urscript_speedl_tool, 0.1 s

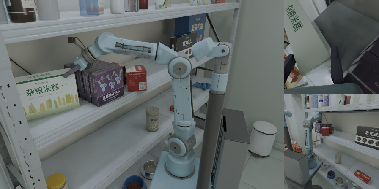R -321 280 856, -84 52 -13, -16 -1 99, 72. Base. Camera 869, -1 43 90, 100 2 0

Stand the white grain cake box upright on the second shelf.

speedl(in_tool([-0.009, -0.040, -0.016, -0.11, -0.01, 0.11]), a=5)
rq_move(0)
set_base([0.000, 0.000, 0.00])
